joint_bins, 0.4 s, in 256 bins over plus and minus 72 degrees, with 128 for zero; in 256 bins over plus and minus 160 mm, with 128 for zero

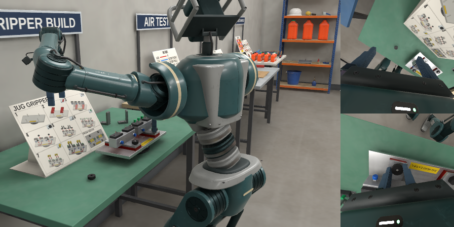R joints 80 35 -92 107 -99 85 -154, 416 -111 82, -2 1 -100, -72 70 2, 30. L joints 144 72 -123 106 -70 104 -103, 381 383 316, 0 0 -100, 71 -71 0, 110. Torso joints 388. Base. Camera -687 928 578, 67 -69 -27, -72 -69 0

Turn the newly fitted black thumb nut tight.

124 128 133 128 125 131 212 0 128 128 128 128 128 128 128 255 128 128 128 128
